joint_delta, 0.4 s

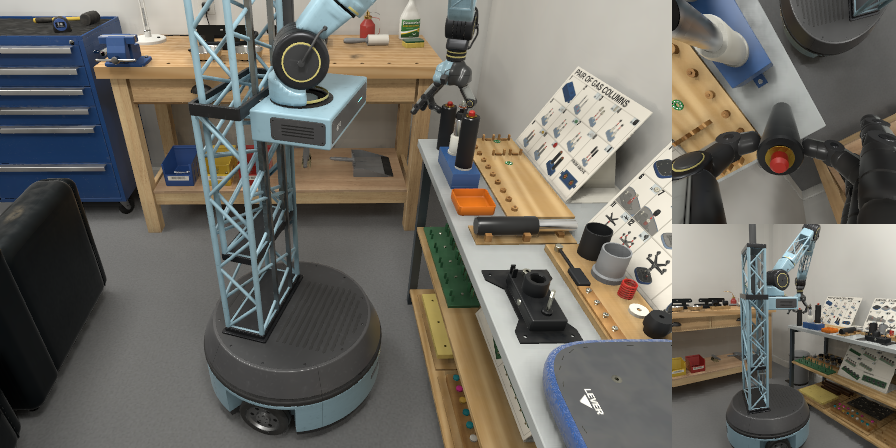R joints -22 39 37 119 -40 36 -77, 400 442 882, -1 -1 -100, -96 28 1, 48, tips 0 -41 164, 30 106 172, 0 30 158, -30 100 175. Torso joints 509. Base. Camera 493 -1124 1450, -24 80 -55, 96 29 1

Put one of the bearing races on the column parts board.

R502501500498500501497521t500493510i500515489m500514517r500518488 B500500500
